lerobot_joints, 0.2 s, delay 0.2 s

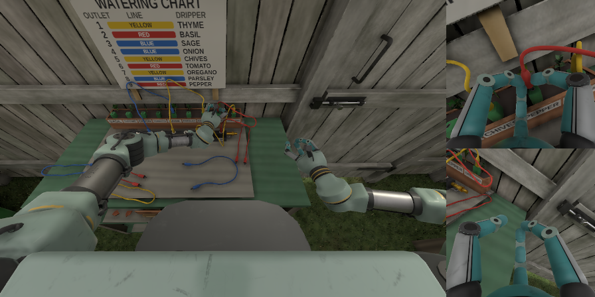R joints 51 72 -99 134 -18 -75 -141, 479 -301 161, 97 10 -22, 10 -100 -1, 17, tips 0 -34 147, 8 4 147, -6 3 146. L joints 65 16 -100 71 -15 -59 -129, 744 36 131, 97 -20 -11, -18 -97 18, 7, tips 0 25 130, 6 3 132, -3 0 132. Torso joints 425. Base. Head 0 53. Camera 99 -2 633, 60 0 -80, 0 -100 0
{"right_j1.pos": 51.3, "right_j2.pos": 71.7, "right_j3.pos": -98.8, "right_j4.pos": 134.1, "right_j5.pos": -18.2, "right_j6.pos": -75.0, "right_j7.pos": -140.5, "right_grip.pos": 12, "right_thumb_x.pos": 0.0, "right_thumb_y.pos": -34.2, "right_thumb_z.pos": 146.6, "right_index_x.pos": 7.9, "right_index_y.pos": 4.0, "right_index_z.pos": 147.1, "right_middle_x.pos": -6.2, "right_middle_y.pos": 3.1, "right_middle_z.pos": 145.6, "left_j1.pos": 64.9, "left_j2.pos": 16.5, "left_j3.pos": -99.5, "left_j4.pos": 71.4, "left_j5.pos": -14.8, "left_j6.pos": -58.6, "left_j7.pos": -129.0, "left_grip.pos": 5, "left_thumb_x.pos": 0.0, "left_thumb_y.pos": 25.0, "left_thumb_z.pos": 130.0, "left_index_x.pos": 6.4, "left_index_y.pos": 2.8, "left_index_z.pos": 131.9, "left_middle_x.pos": -2.7, "left_middle_y.pos": 0.1, "left_middle_z.pos": 132.2, "t1.pos": 425.5, "forward.pos": 0.0, "left.pos": 0.0, "turn_left.pos": 0.0, "pan.pos": -0.1, "tilt.pos": 52.8}

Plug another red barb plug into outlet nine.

{"right_j1.pos": 51.3, "right_j2.pos": 71.7, "right_j3.pos": -98.9, "right_j4.pos": 134.2, "right_j5.pos": -18.3, "right_j6.pos": -75.1, "right_j7.pos": -140.5, "right_grip.pos": 11, "right_thumb_x.pos": 0.0, "right_thumb_y.pos": -34.2, "right_thumb_z.pos": 146.0, "right_index_x.pos": 6.7, "right_index_y.pos": 4.2, "right_index_z.pos": 146.6, "right_middle_x.pos": -4.9, "right_middle_y.pos": 3.4, "right_middle_z.pos": 145.1, "left_j1.pos": 65.2, "left_j2.pos": 16.7, "left_j3.pos": -99.4, "left_j4.pos": 72.0, "left_j5.pos": -14.3, "left_j6.pos": -59.0, "left_j7.pos": -129.5, "left_grip.pos": 13, "left_thumb_x.pos": 0.0, "left_thumb_y.pos": 17.0, "left_thumb_z.pos": 127.0, "left_index_x.pos": -14.7, "left_index_y.pos": 8.8, "left_index_z.pos": 114.9, "left_middle_x.pos": 14.2, "left_middle_y.pos": 8.1, "left_middle_z.pos": 115.2, "t1.pos": 425.5, "forward.pos": 0.0, "left.pos": -0.2, "turn_left.pos": 0.0, "pan.pos": 0.0, "tilt.pos": 52.7}
